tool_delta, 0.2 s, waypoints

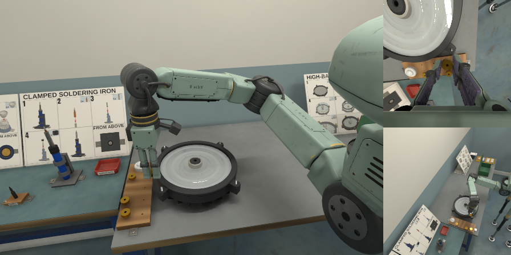R -120 348 418, -1 100 1, -1 1 -100, 24. Base. Camera 493, -2 47 88, 100 4 0

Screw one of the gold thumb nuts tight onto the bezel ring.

R518512500499501494491 B500500500
